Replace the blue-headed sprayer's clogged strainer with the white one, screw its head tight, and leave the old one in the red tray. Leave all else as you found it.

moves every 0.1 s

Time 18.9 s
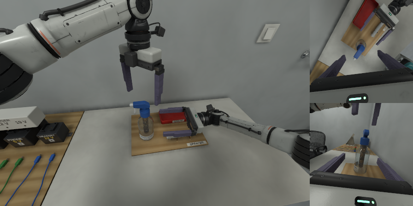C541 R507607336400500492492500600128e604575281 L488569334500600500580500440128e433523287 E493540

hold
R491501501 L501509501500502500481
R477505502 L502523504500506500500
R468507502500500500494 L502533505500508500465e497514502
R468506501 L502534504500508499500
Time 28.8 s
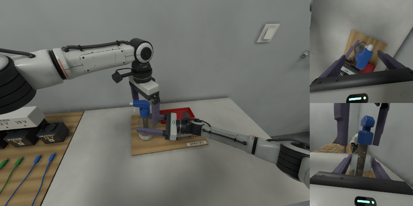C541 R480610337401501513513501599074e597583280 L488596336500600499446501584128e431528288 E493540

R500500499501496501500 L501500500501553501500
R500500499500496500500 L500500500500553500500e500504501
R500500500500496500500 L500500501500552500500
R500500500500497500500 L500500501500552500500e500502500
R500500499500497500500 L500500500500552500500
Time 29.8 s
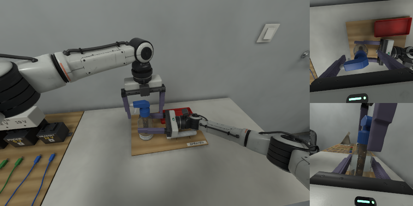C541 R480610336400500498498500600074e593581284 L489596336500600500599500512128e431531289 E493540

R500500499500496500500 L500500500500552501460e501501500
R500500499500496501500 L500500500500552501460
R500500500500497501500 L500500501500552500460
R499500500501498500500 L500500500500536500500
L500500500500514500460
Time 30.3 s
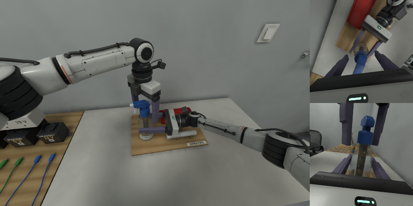C541 R480610336400501492492500600074e590580286 L489596336500600500570500429094e431533289 E493540

L500500500500503500476
L500500500500500500460
L500500500500500500460
L500500500500500500460
L501500499499500500490
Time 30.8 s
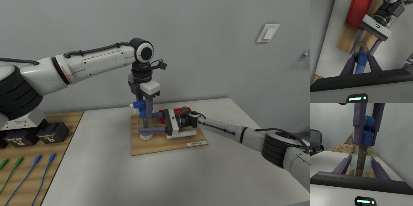C541 R480610335400500492492500600074e590580286 L488596336500600500568501427044e431533289 E493540

L501500499499500500490
R500500500 L501501499500500499490
hold
hold
hold
hold
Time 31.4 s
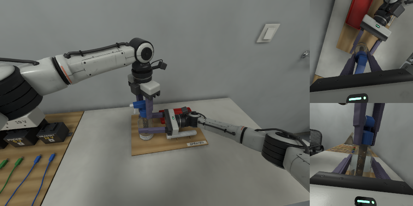C541 R480610335400500492492499600074e590580286 L488596336500600501568501427044e431533289 E493540

R500500501499501500500 L501500499499477499500e501496500
R500500501499503500500 L501500499499455499500
R500500501499504500500 L501500499499448499500
R499500501500504501500e505499498 L501500499500447499500e500497500
R499500502500504501500e504499498 L501500499500447499500
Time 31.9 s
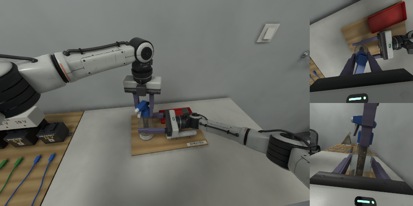C541 R480610336400500498498499600074e592580285 L488596337499600501600501502044e431531289 E493540

R499500502499504500500e504502496 L501500499499447499500
R499500501499503500500 L502500499499447499500
R499500501500503501500 L502500498499447499500
R498500501500504501500 L502500498500447499500e499497499
R498500501499504500500 L502500498500447498500
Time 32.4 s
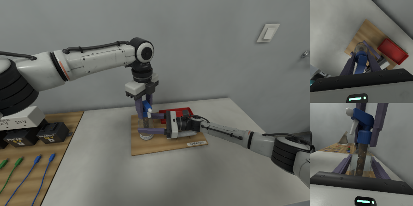C541 R481610337400500505505499600074e595581283 L488596337499600501551500586044e431530288 E493540

R498500501499504500500 L502500499499447498500
R498500501499504501500 L502500499499446499500e501497499
R498499500499503501500 L503500499500446499500
R498500500500504501500 L502500499500447499500e500495499
R497500500499504500500 L502500500500447498500
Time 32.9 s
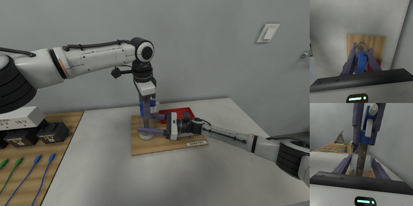C541 R481610338401501512512500599074e597582280 L488596336499600500454500589044e431528288 E493540

R497500500499503501500 L502500500500447499500
R497500500500503501500 L502500500500447499500e500496499
R498500500500504500500 L501500500501447499500
R497500500500504500500 L501500500501447499500e499495499
R498500500499503501500 L501500501500447499500
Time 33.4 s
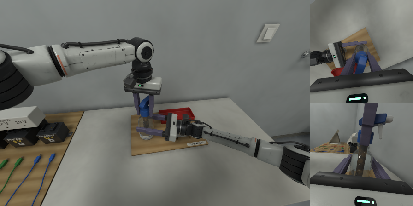C541 R481610338402500519519500598074e599584278 L488595336500600500400500508044e431526288 E493540

R498500500499503501500 L501500501500448500500e501495498
R498500500500504501500 L500500500501448500500
R498500499500504500500 L500500500501447500500e500493498
R498500500499503500500 L500499500500447499500
R498500500499503501500 L500499500500447500500
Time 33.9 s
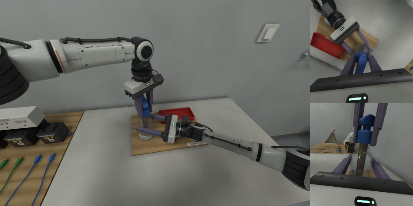C541 R480610338403500525525500597074e600586275 L488595336500600499433500426044e432523287 E493540

R500500501500504500500 L500498500501448500500e502492499
R500500501500504500500 L500497500501448500500
R500500501500504500500 L500497500500447500500
R501501501500504500500 L500498500500447500500e503492498
R501501501500503500500 L500498500500451499500
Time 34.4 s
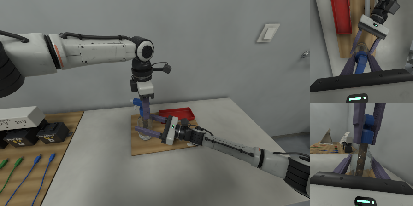C541 R480610339405500532532500595074e601589272 L488595336500600500536500407044e433519286 E493540

R501501501500502500500 L500498500500470500500
L500500500500490500500
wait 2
R499500500500500500510
R500500500500500500506
hold
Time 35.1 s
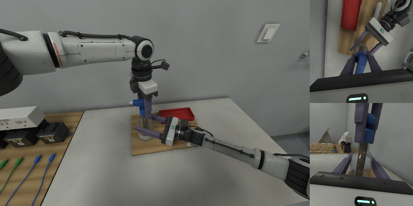C541 R481610339406500533533500594074e601590271 L489594336500600500552500414044e433518286 E493540

hold
hold
hold
R499500500500500500520 L500498500
L500487500
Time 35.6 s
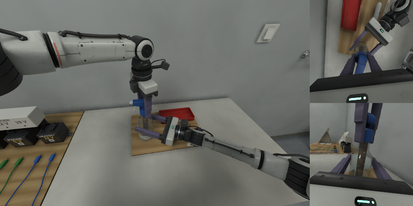C541 R480610339406500533533500594080e601590271 L489594336500600500551500414044e433518286 E493540

R500500500 L500475500
L500466500e504483494
L499461500e506481493
L500458500e508483494
R501497500500499500491 L500456500e509484494
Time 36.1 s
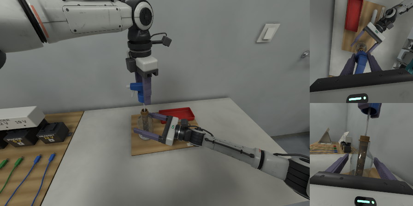C541 R481610339406500533533500594100e601590271 L489573336500600500551500414044e435510283 E493540

R504485498500494500500 L499456500e511484494
R508473495500488500480 L496460499
R510467495500487500500 L483473495
R509468496500489500476 L467487491
R505469497500492500500 L456496489
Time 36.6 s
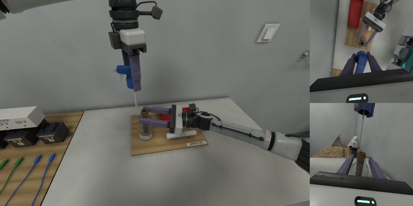C541 R485595337401500515515500599056e605576278 L478558333500600501551500414044e431503279 E493540

R502473498e506479508 L453499488e456495487
R500484499e504487504 L452501488e459496485
R500495500500500500500e501497501 L455501488
R500500500 L473501493
L492501498
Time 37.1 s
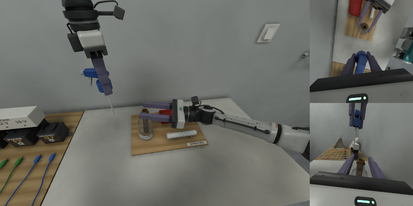C541 R485589337401500513513500599056e608570280 L458558328501600500551500414044e410502272 E493540

hold
L501500500
R499500500500500500460
R499500500500500500460
R500500500500500500460
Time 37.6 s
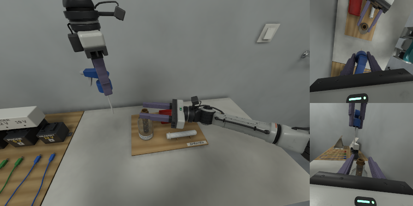C541 R485589337401500513513500599056e607571280 L458558328500600500551500414044e410502272 E493540

hold
R500500500500500500460
R500500500500500500474
R500498500
R500488500
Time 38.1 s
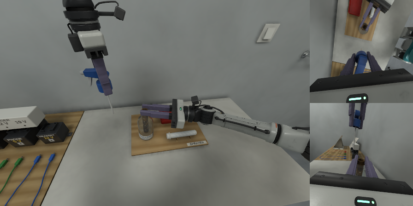C541 R485588337401500513513500599026e607570280 L458558328500600500551500414044e410502272 E493540

R500475500
R501462501
R501455500
R500452500
R500451500
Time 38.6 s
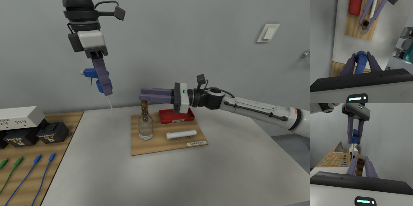C541 R485565337401500513513500599026e611559282 L458558328500600500551500414044e410502272 E493540

R500451500e504469504
R500455500
R500473500
R500491500
hold
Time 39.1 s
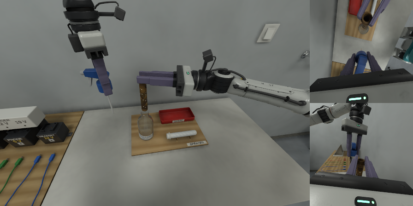C541 R485550337401500513513500599026e612548283 L458558328500600500551500414044e410502272 E493540

hold
R503502504501499492500
R507504509501498484500
R509508512501498481500
R509514512501498481500
